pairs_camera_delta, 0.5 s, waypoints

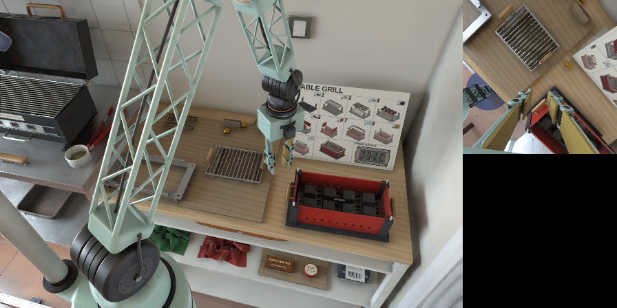R 164 34 1183, 7 69 72, 90 -35 25, 42. Base. Camera 1054, -5 -69 -72

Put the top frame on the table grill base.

position x=-190 y=-38 z=+61 rotation rx=-1.1 ry=-15.9 rz=-15.0 | base forward=+0 left=+0 turn_left=+0.0
